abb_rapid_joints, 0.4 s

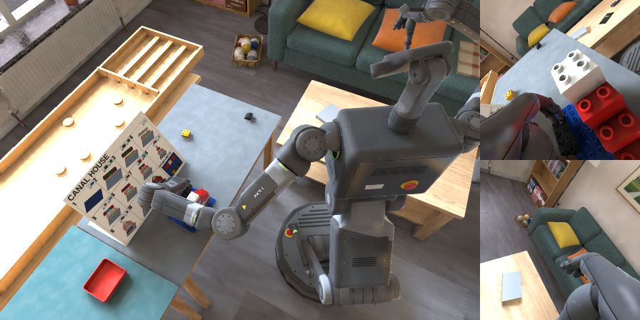R joints 100 47 -65 114 -106 101 -119, 452 -182 422, 0 0 -100, 100 0 0, 96, tips 15 -12 123, 21 106 124, 4 106 125, -13 107 122, -28 104 102. L joints -46 43 65 68 97 -88 -97, 64 661 40, 0 0 -100, -83 55 0, 58, tips 15 -10 125, 23 -83 126, 6 -83 125, -10 -43 56, -22 -41 51. Torso joints 314. Base. Camera -509 416 1207, 53 1 -85, -5 -100 -4
T_ROB_R: MoveAbsJ [100.3,47.0,-64.8,113.7,-105.9,100.6,-118.9], vmax, fine, tool0;
T_ROB_R: g_MoveTo 96.0;
T_ROB_R: Set_thumb [14.9,-12.0,123.1];
T_ROB_R: Set_index [21.1,105.6,124.2];
T_ROB_R: Set_middle [3.9,106.3,125.3];
T_ROB_R: Set_ring [-12.5,106.7,121.6];
T_ROB_R: Set_little [-28.1,104.4,102.2];
T_ROB_L: MoveAbsJ [-46.3,42.9,64.7,68.2,97.0,-88.3,-96.5], vmax, fine, tool0;
T_ROB_L: g_MoveTo 57.6;
T_ROB_L: Set_thumb [15.0,-10.0,124.6];
T_ROB_L: Set_index [23.3,-82.6,125.6];
T_ROB_L: Set_middle [6.2,-82.5,125.3];
T_ROB_L: Set_ring [-9.9,-43.2,56.1];
T_ROB_L: Set_little [-21.7,-41.5,51.2];
Set_torso [313.7];
Set_base [0.0,0.0,0.0];

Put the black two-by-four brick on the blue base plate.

T_ROB_L: MoveAbsJ [-46.2,42.5,64.2,69.7,96.0,-86.9,-95.3], vmax, fine, tool0;
T_ROB_L: g_MoveTo 42.4;
T_ROB_L: Set_thumb [17.0,-41.8,118.6];
T_ROB_L: Set_index [22.4,-67.7,123.5];
T_ROB_L: Set_middle [5.6,-66.6,121.3];
T_ROB_L: Set_ring [-10.0,-43.5,56.0];
T_ROB_L: Set_little [-21.1,-40.7,51.4];
